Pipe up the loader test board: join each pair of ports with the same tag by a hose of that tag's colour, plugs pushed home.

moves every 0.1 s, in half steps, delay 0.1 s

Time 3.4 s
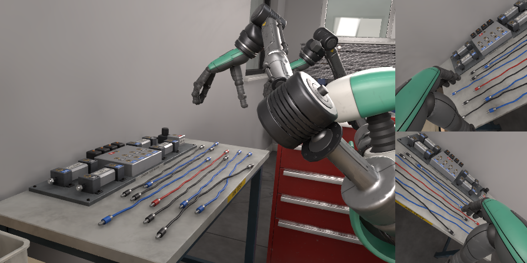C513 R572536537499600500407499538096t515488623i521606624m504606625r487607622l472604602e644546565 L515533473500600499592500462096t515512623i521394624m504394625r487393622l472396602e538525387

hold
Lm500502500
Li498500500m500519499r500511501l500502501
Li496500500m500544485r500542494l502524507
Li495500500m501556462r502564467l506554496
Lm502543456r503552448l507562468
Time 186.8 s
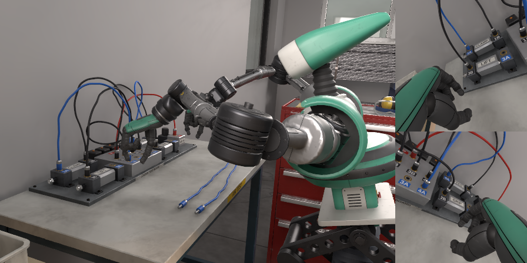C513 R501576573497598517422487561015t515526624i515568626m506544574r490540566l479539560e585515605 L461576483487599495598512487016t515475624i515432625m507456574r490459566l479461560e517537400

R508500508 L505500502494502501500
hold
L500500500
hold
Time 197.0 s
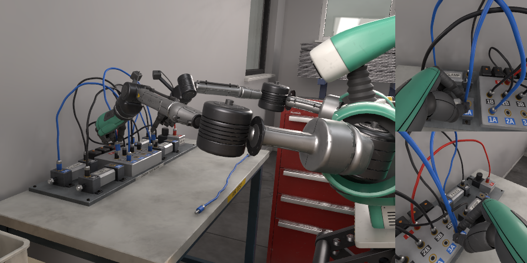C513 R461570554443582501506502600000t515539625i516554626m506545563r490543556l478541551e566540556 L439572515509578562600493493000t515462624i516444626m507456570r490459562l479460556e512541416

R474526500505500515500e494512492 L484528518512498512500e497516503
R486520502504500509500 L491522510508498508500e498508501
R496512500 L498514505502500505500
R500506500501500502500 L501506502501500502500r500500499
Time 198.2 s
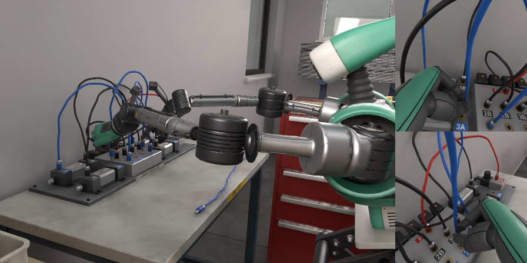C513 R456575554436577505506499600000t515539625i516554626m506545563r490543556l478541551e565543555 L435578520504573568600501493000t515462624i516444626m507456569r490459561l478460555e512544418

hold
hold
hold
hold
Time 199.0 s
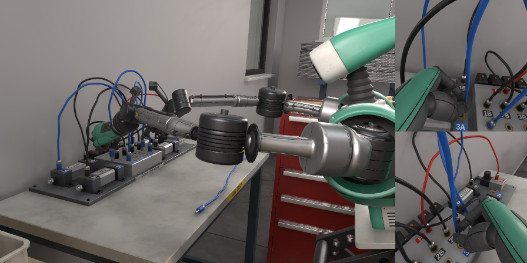C513 R456575554436577505506499600000t515539625i516554626m506545563r490543556l478541551e565543555 L435578520504573568600501493000t515462624i516444626m507456569r490459561l478460555e512544418

hold
hold
hold
hold
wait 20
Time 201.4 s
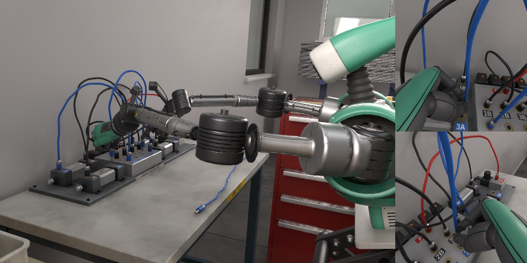C513 R456575554436577505506499600000t516539625i516554626m506545563r490543556l478541551e565543555 L435578520504573568600501493000t515462624i516444626m507456569r490459561l478460555e512544418

hold
hold
hold
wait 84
R504504500 L503506497
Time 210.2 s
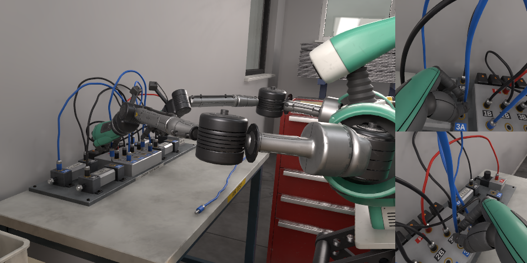C513 R456575554436577505506499600000t516539625i516554626m506545563r490543556l478541551e565543555 L435578520504573568600501493000t515462624i516444626m507456569r490459561l478460555e512544418

R508510499 L502514495
R506512499 L500514496
R503508501 L502508499
R501508502 L502508499
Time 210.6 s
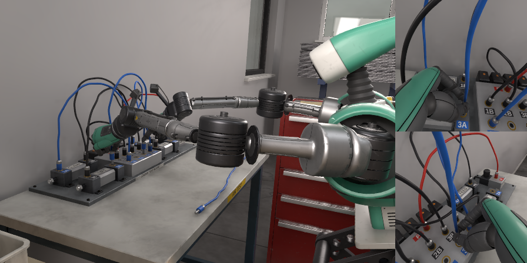C513 R456578554436577505506499600000t516539625i516554626m506545563r490543556l478541551e565544556 L436581519504573568600501493000t515462624i516444626m507456569r490459561l478460555e512545417

R500508500 L502510499
R500510500 L500512500
R502512499 L500512500
R502510499 L502510499
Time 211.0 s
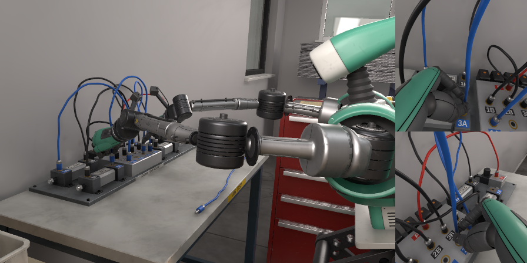C513 R457579554435576505507499600000t516539625i517554626m506545563r490543556l478541551e565545557 L436582519503573568600502493000t515462624i516444626m507456569r490459561l478460555e512546417

hold
L498508501
hold
Lm500500501r500500501l501500501
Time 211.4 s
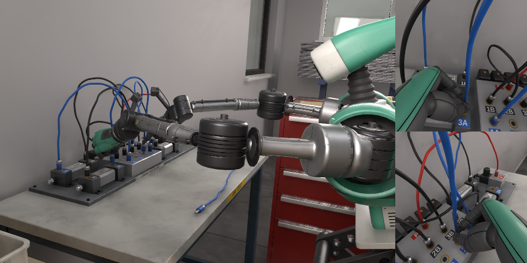C513 R457580554435576505506499600000t516539625i517554626m506545563r490543556l478541551e565545557 L436582519503573569600502493000t515462624i516444626m507456569r490459561l478460555e512546416

hold
hold
R497510503497500497500 L500510504492500501500
R495514504493500494500 L501514508488500503500
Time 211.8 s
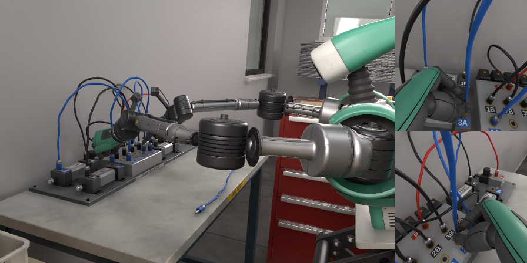C513 R457580554436576504507500600000t516539625i517554626m506545563r490543556l478541551e565545557 L436582519503574567600502493000t515462624i516444626m507456570r490459562l479460556e512546417

R497524503 L502524505491500504500
R497536503 L501538502
R496548502t503530486i506467483 L496550502
R496558500t502526489i505471487 L496560502
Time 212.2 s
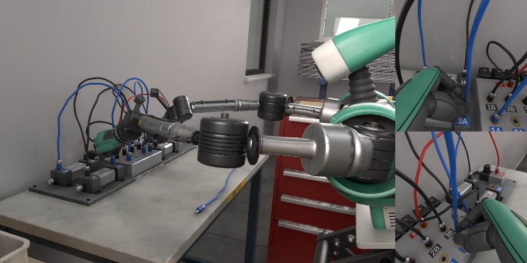C513 R457582555435576503507501600000t516539625i517554626m506545563r490543556l478541551e565547557 L436585519500575566600506493000t517462624i516444627m507456570r490459562l479460556e511547418

R494562501t501520492i503477490m500500501r500499501l500500501e498516496 L496562502
R492564501t500515495i502483494m500499502r500499502l501500502 L495564502
Rt499510497i500489496m500499504r500498503l501499503
R490558502m500499504r500499504l501499503 L495552504
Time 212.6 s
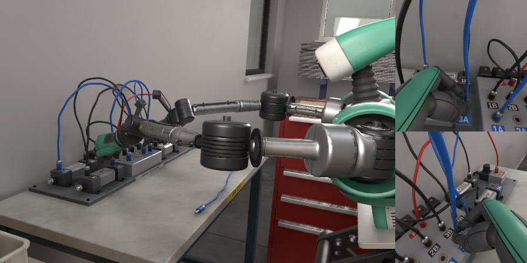C513 R457582555434575504507501600000t516538625i518553626m506544566r490542558l479541553e566547557 L437588519500575566600506493000t521462624i516439628m507456570r490459562l479460556e511548418

R489546500t499510497i500489496m500500504l500499503 L494536507e500498504
R491532500m500500503r500499503 L492494512t497490497i503518495e500484504
R497512497 L498472510t500488497i503516495
R497500499 L500464509t501486496i503517495r500500499l500500499
